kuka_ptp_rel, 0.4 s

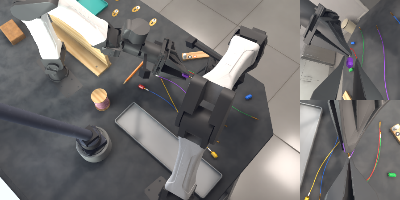R joints 19 25 84 79 61 74, 341 -75 119, -29 41 -86, 84 55 -2, 2. L joints 42 3 147 -40 76 109, 323 -48 121, 52 -79 -34, -51 3 -86, 20. Camera -44 -473 1073, 22 40 -89, 77 -64 -9

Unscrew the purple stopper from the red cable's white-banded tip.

R: PTP_REL {A1 0.00, A2 0.00, A3 0.00, A4 0.00, A5 0.05, A6 0.00}
R: GRIP(0.0)
L: PTP_REL {A1 -0.06, A2 -0.29, A3 -0.69, A4 0.88, A5 -0.15, A6 -6.83}
L: GRIP(35.9)
